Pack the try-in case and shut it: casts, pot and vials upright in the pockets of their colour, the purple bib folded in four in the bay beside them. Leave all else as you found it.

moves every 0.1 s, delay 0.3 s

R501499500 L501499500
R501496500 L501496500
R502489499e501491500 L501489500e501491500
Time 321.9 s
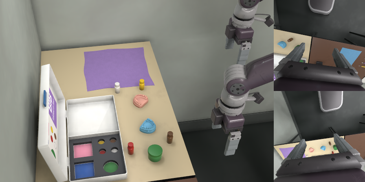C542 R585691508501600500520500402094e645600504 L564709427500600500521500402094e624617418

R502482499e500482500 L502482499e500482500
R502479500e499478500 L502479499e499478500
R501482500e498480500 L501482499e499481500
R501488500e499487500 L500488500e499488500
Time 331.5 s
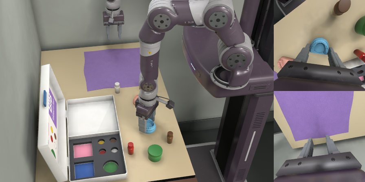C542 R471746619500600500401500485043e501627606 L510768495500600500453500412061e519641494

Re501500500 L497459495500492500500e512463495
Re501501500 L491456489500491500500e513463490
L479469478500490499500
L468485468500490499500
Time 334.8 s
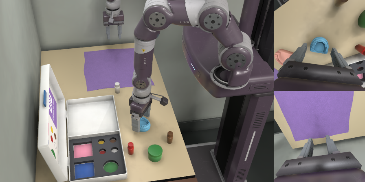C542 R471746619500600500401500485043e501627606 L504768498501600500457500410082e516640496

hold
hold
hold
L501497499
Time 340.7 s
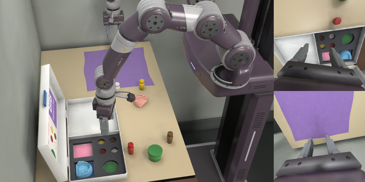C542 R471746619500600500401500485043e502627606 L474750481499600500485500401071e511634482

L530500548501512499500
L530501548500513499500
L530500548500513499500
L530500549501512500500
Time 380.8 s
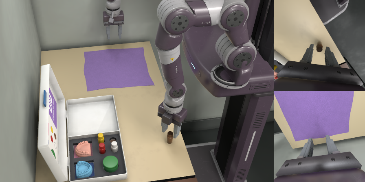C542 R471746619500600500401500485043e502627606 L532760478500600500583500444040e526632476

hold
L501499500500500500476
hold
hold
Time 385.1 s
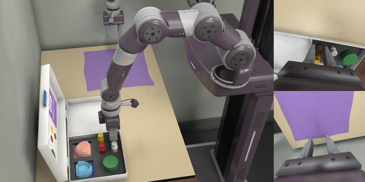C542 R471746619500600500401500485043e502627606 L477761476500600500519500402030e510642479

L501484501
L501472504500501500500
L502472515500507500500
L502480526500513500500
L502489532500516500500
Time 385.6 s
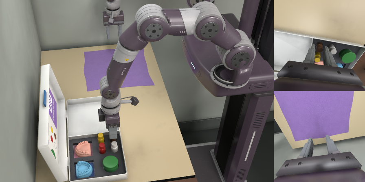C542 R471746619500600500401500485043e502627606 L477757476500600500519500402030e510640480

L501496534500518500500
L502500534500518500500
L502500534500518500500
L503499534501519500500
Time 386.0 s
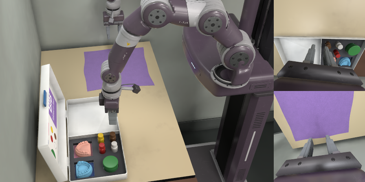C542 R471746619500600500401500485043e502627606 L478750487500600500500500400030e513632486

L502499534501519500500
L502499534501518500500
L502499534500518500500
L503499533500518500500
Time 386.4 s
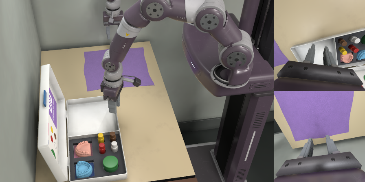C542 R471746619500600500401500485043e502627606 L478750502500600500472500404030e514632496

L503499533501518500500
L502499534501518500500
L502500534501518500500
L502499534501518500500
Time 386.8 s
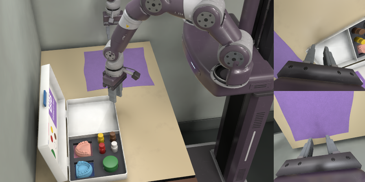C542 R471746619500600500401500485043e502627606 L478750517500600499447499415030e515633506

L503499533500518500500
L502499533500519501500
L502499534501519500500
L503499534501518500500
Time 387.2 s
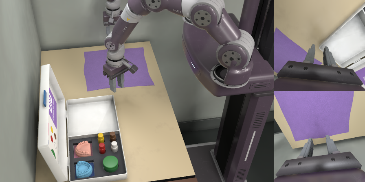C542 R471746619500600500401500485043e502627606 L479750532500600500426500433030e516635515

L503499533501518500500
L502499533501518500500
L502501532500518500500
L502507526500517501500
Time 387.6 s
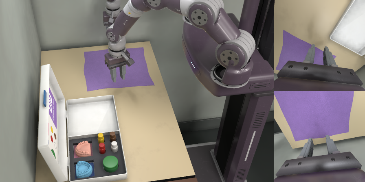C542 R471746619500600500401500485043e502627606 L479750547500600500410500456030e518638523

L502512517501514501500
L501509508501508500500
hold
hold
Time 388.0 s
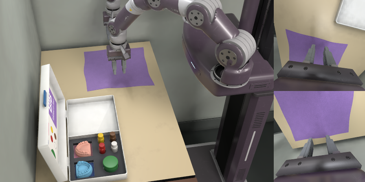C542 R471746619500600500401500485043e502627606 L480752559500600499402499481030e519644531

hold
hold
hold
hold
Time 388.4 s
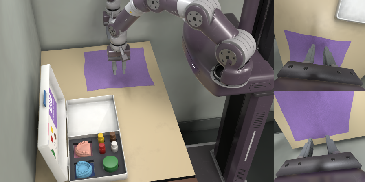C542 R471746619500600500401500485043e502627606 L479754561500600500401500485030e519646532

R501513504 L501510498500500500514
R500528508 L501522498
R499538511 L501529498
R499540512 L501529499
R501536508 L501523499
R501529504 L502516498
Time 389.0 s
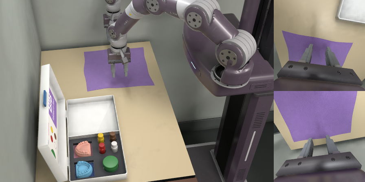C542 R471752620500600500401500485043e500632608 L480759560500600500401500485044e518650532

R501519501 L502510498
R501510499 L501506499
R501506499 L500504500
R501506499 L501504500500501500500
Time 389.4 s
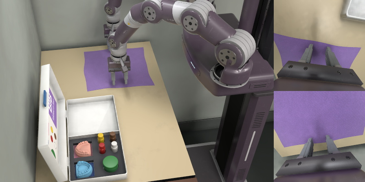C542 R470768624501600499401501485043e496646612 L480769560500600500401500485044e517658533

R501506499
hold
hold
R501507499500501501490 L501504499500500500490
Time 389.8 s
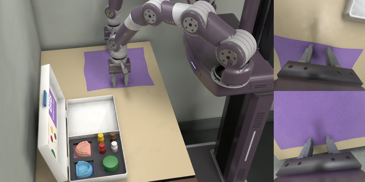C542 R470770624500600500401500485043e495649613 L480771560500600500401500485044e516661533

R501507499500501501490 L501505499500500500490
R501507499500500501490 L501505499500500500490
R501507499500500501490 L501505499500500500490
R500507499499500501490 L500505499500500500490
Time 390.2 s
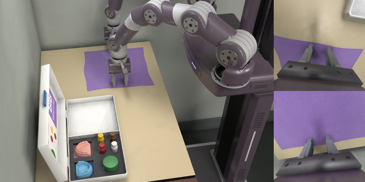C542 R470770624501600500401501485034e495649613 L480771560500600500401500486040e516661534

R500506499499500500490 L500504499500500500490
R500500499500500500493 L501498499500500500490
R500493499500500501493 L501492499500500500493
R500486499500500501495 L500486499501500500495
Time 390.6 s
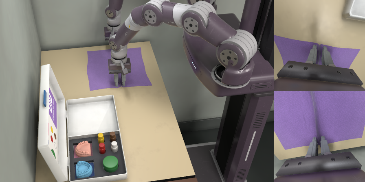C542 R470770624500600500401500485015e495649613 L480771560500600500401500486021e516661534

R502483498 L502484498
R502488498 L503489499
hold
hold
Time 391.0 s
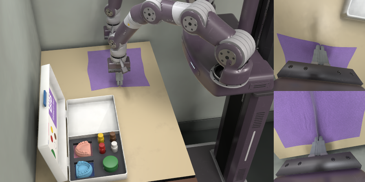C542 R470768625500600500401500485002e496646612 L479769560500600500401500486002e517658533

hold
L500499499
hold
hold
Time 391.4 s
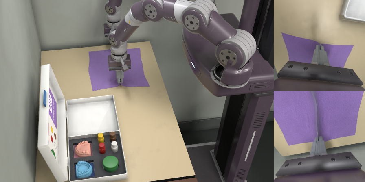C542 R470765624500600500401500485002e496644612 L480766560500600501401500485002e517656533

L501499499
hold
hold
R501483500 L501484499
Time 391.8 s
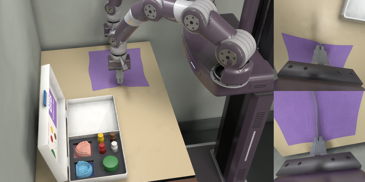C542 R470765624500600500401500485002e496644612 L480766560500600501401500485002e517655533

R501467499 L501467499
R502454499 L502454499
R502448498 L502448497
R498447492 L500447491
R494451484500498499500 L498452485499498500500
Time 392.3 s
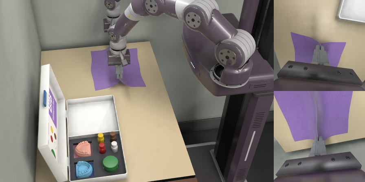C542 R470757624500600500401500485002e498638611 L479757560500600501401500485002e518650532

R485464475500491499500 L503465479499492499500
R476478468500485500500 L509478476499485499500
R471489464500482500500 L511489475500482500500
R471495461499481500500 L511496475500482500500
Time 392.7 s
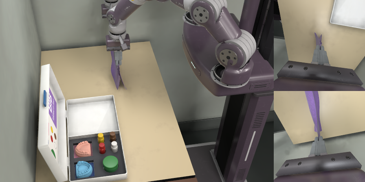C542 R468736620500600501401500483002e505622605 L479736556499600501401499483002e522634527

R472498459499481500500 L510499475500482499500
R472498457499481501500 L509499477499482499500
R473499456500482501500 L509499478499481500500
R475501456500482501500 L509501480500482500500
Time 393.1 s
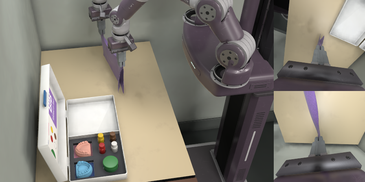C542 R456732604501600500409501458002e502622596 L483732545499600501409500458002e525625521

R483507462499484501500 L512507485500484500500
R493516473499487500500 L515515492500488500500
R508525496500492501500 L522526508499493500500
R522532517500497501500 L527533522
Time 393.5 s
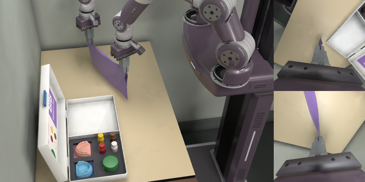C542 R445732586500600501424501435002e496626585 L487733537500600501424500435002e527621516

R530536528 L529535528500500500500
R530536530 L529536529
R529535528 L529536528
R528534526 L529534527
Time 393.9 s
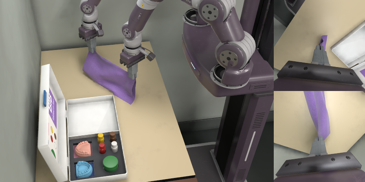C542 R450744587500600500430500428002e494632584 L496745541500600499430499429002e527626521

R527530524 L526530525
R524525522 L523526522
R520520518 L520521519
R516516514 L516517516
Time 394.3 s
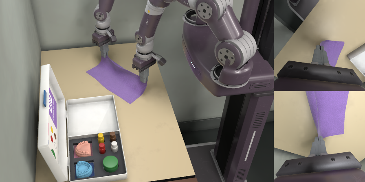C542 R461760599500600499430500428002e493639593 L508760553500600499430499429002e529637533

R509509508 L510509509
R504502502
hold
hold
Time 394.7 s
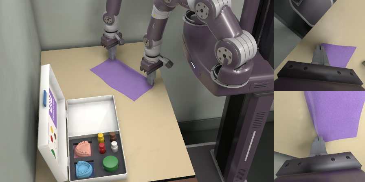C542 R469768607500600499430500428002e493645600 L515769561500600499430499429002e532646541

R501499499500500500540 L501499499500500500540
R501498500500500500540 L501499500500500500540
R501498500500500500540 L501498500500500500540
R501496499500499500531 L500496500500501500531
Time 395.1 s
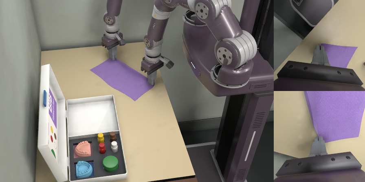C542 R469768607500600500430500428003e493645601 L516769561500600500430500429005e533646541

R501485499500495500500 L496486503500505500500
R502473498500489500500 L491475507500510500500
R506472496501485500500 L486472506500515500500
R511479493501483500500 L482477503500517500500
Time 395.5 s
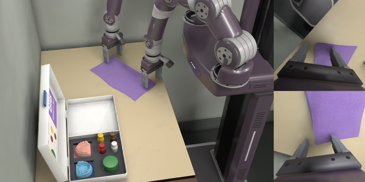C542 R469767607500600500431500427073e493645601 L515768562500600500429500430074e533646541

R512487491500482500500 L480486500500518500500
R511493492500482500500 L481493499500518500500
R511496492500483500500 L482496497500518500500
R513496491500483499500 L482496496500518500500
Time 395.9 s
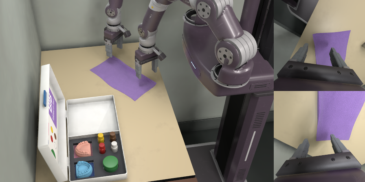C542 R472757605499600500449500414073e497635599 L508757564500600500415500447074e532639539

R513496491500482499500 L481496497501517501500
R512497492500482500500 L482497496500517501500
R512497492500483500500 L481497496500518500500
R512497492501483500500 L482497497500518500500
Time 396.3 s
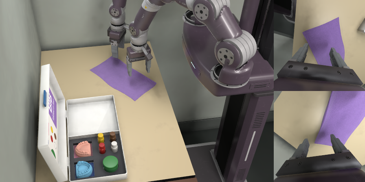C542 R477756602500600500474500403073e498632597 L500756563501600500404501472074e528640536

R513497491501482500500 L482496497500518500500
R513497491500482500500 L481496497500518501500
R513496491500483500500 L482497496500518501500
R512496492500483500500 L482496496500517500500
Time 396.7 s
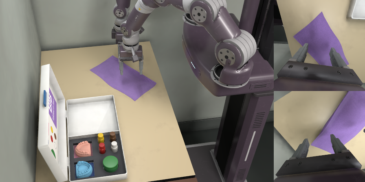C542 R482755599500600500500500400073e500630595 L492755562501600500400501499074e524642534

R512497492500482500500 L482496496500517500500
R512497491500482500500 L481496496500518501500
R512497491500483500500 L482497497500518501500
R512496491500483500500 L482496497500518500500
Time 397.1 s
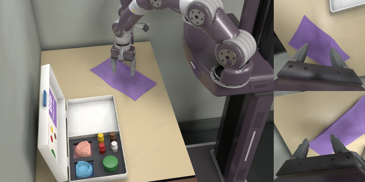C542 R487753595499600500527500404073e501628593 L483754560501600500403501525074e521644532

R513497492500483500500 L482496496500518500500
R513497492500482500500 L482497496501517500500
R512497491500482500500e507498494 L482497496501517500500e495505497
R512497491500484500500 L483496497500516501500e494510497
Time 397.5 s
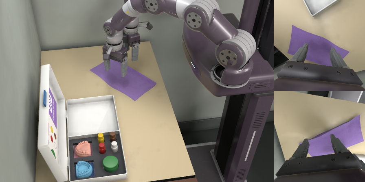C542 R492752592499600500551500414073e503626590 L475753559501600499414501551074e517647531

R508498495500490500500 L491497498500510501500
hold
R502499499
hold
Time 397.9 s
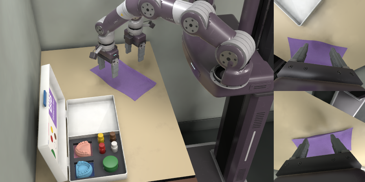C542 R496751589499600500570500429073e505625588 L467752558501600500428501570074e514651529

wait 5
L501500500
hold
hold
hold
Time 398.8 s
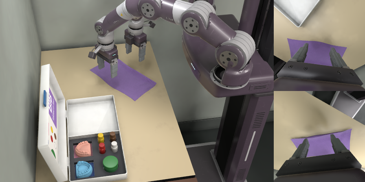C542 R497751589499600500571500430073e505624588 L467751558500600500429500570074e514652529

R497509496 L507509504500499500500
R493519492501499499500 L512520510
R490527489501498499500 L516528513500499500500
R489529488e498531489 L516531514500498500500e502510507
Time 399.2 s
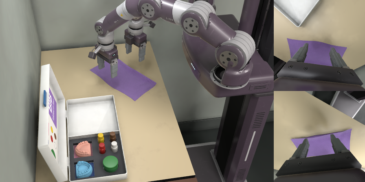C542 R496752588499600500571500430073e505624588 L467752559500600500429500570074e514652529

R494527492 L512529509
R499522496 L506524503
R501515498 L501515500
R501509499 L501509499
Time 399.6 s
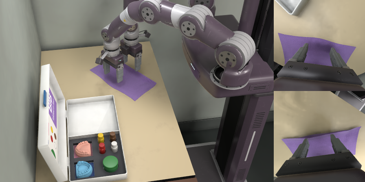C542 R492764584501600500573500431073e502636584 L473765564501600500427501568074e515658534

R501508500 L501505499
R499506500 L500504500
L501504500
R500503500
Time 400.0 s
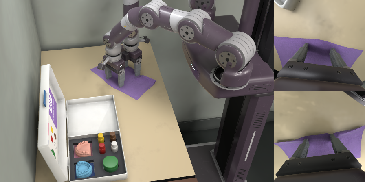C542 R492770584501600500573500431073e502643583 L474771564501600500427501568074e514665535

hold
hold
R500504500500499500490 L501504499500500500490
R500504500500499500490 L501505499500500500490
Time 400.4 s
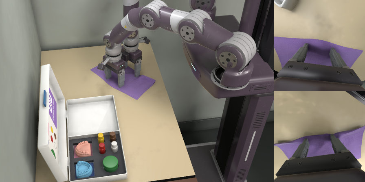C542 R492770584501600500572500431073e501644583 L474771565500600500427500568074e514666535

R500504500500500500490 L501505499500500499490
R499504500500500501490 L501505499500500500490
R499504500500500501490 L501505498500500500490
R499504500501500500490 L502505498500500499490
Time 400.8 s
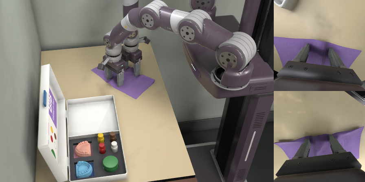C542 R492770584501600500573499432063e500644583 L474771565500600500427500568062e514666535

L502505499500500499490
R499503500 L502503499500500500490
R499495501500500501490 L502496498499500500490
R499487501500500500490 L501487498500500500490
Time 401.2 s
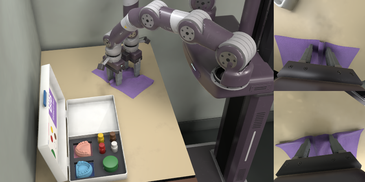C542 R492770584501600500573500432059e500644583 L473771565500600500427500568041e514666535

R499480500500500500490 L500479499500500500490
R501479499500500501460 L502478499500500500476
R501486499500500501466 L503486499
hold
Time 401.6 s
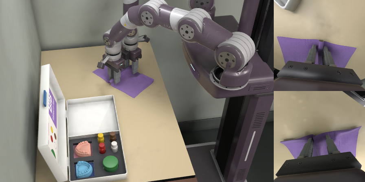C542 R491767584501600500573499432033e502642583 L473768565500600500427500568021e514663535

hold
hold
hold
hold
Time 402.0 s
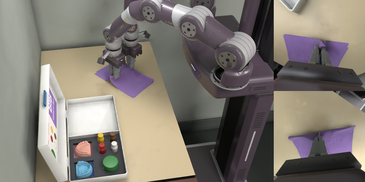C542 R492763584500600500573500432002e504636583 L474763565500600500427500568010e515658535

R501489499 L501489499
R501479499 L501479499
R502475499 L501475499
R502478499 L501478499
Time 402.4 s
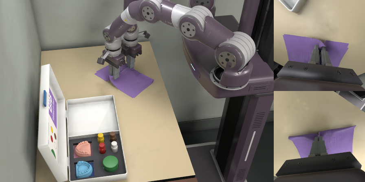C542 R492762584500600500573500431002e504636583 L474763565500600500427500568010e515658535

R501487500 L501486499
hold
hold
hold
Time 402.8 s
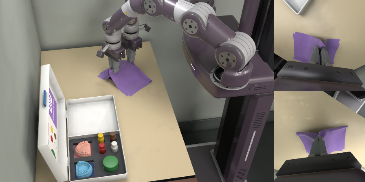C542 R492753584500600500573500432002e508628583 L474754565500600500427500568010e516651534

R501499499
hold
L501499499500500500540
L501498500500500500540
L501498500500500500536
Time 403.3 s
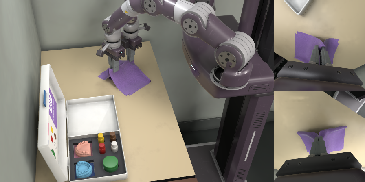C542 R492753584500600500573500431002e509628583 L474753565500600500427500568010e516650533

hold
L503503500502500498500
L508509502506500495500
L511513503509500492500
